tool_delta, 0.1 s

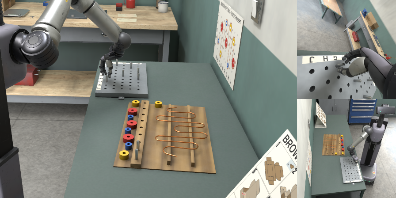R -162 628 1563, 0 100 0, -67 0 74, 24, tips 13 21 105, 20 58 105, 5 57 106, -8 34 54. Base. Camera 689, 2 43 90, 100 -4 0

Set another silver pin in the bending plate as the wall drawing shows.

R517467474500500502501t500499500i500500500m500500500r500500501 B500500500
